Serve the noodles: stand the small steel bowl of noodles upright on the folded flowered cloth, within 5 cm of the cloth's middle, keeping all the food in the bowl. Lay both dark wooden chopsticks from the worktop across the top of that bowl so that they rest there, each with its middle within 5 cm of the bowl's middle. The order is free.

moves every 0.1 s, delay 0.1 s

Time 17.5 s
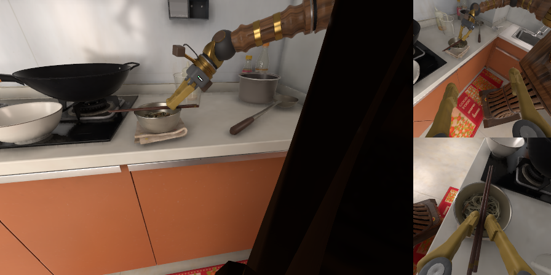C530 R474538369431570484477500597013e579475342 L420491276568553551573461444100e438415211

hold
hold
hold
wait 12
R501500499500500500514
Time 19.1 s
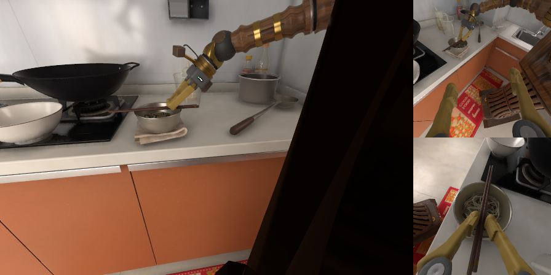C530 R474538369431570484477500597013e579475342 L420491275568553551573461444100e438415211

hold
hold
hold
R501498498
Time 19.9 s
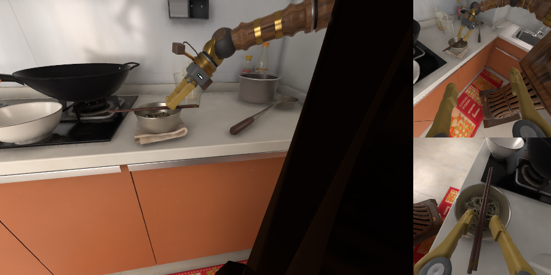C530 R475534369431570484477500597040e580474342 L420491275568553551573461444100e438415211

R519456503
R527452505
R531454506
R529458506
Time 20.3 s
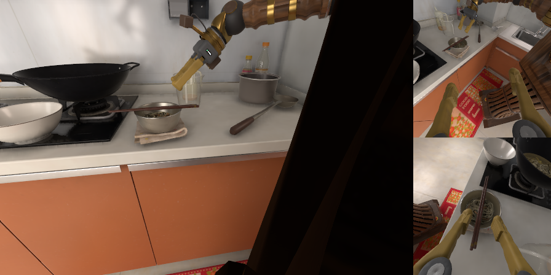C530 R482519371431571484477500597040e588472338 L421491275568553551573461444100e438415211

R523467504
R517475503
R510485501
R506493500
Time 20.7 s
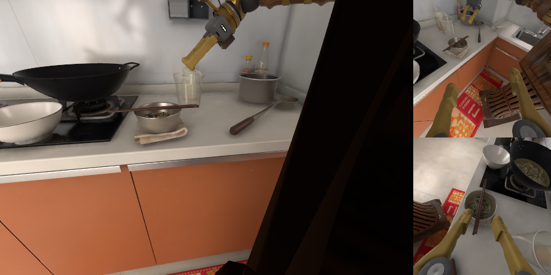C530 R489509373431571484477500597040e592471336 L420491275568553551573461444100e438415211

hold
hold
hold
hold
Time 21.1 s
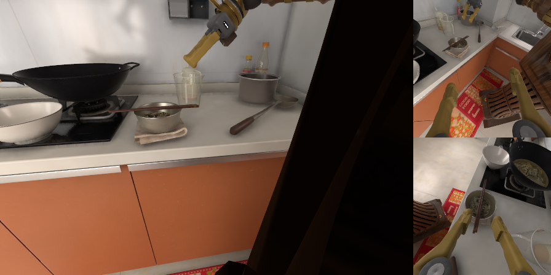C530 R489509373431571484477500597040e592471335 L420491275568553551573461444100e438415211

hold
hold
hold
hold
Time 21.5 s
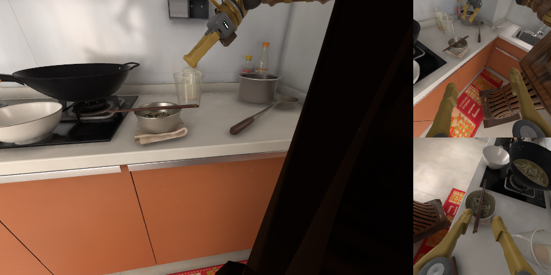C530 R489509373431571484477500597040e592471335 L420491275568553551573461444100e438415211

done
